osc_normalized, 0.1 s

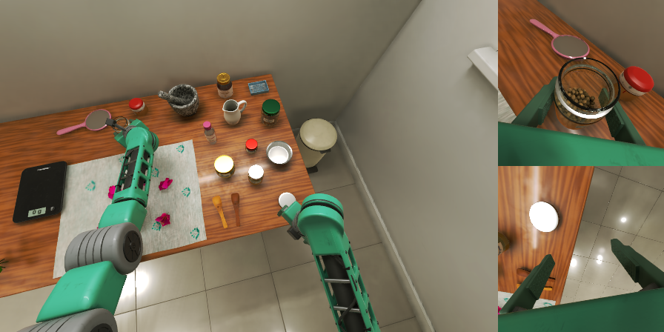R 296 -146 99, 0 1 -100, -75 -66 -1, 104. L 714 514 42, 55 67 -50, 77 -63 0, 71. Base. Camera 256 -1 744, 36 -1 -93, -3 -100 0

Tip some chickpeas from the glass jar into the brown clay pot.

[0.000, 0.000, 0.000, 0.000, 0.000, 0.000, -1.00, 0.000, 0.000, 0.000, 0.000, 0.000, 0.000, -0.17, 0.000, 0.000, 0.000]
